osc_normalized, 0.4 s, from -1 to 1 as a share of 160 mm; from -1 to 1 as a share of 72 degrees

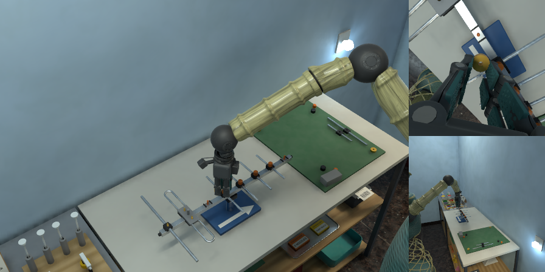R 743 105 1003, -1 0 -100, 46 -89 0, 22. Base. Camera 51 966 2231, 50 -55 -67, -74 -67 0

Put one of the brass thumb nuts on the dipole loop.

[0.148, 0.538, 0.000, 0.000, -0.002, 0.160, 1.00, 0.000, 0.000, 0.000]
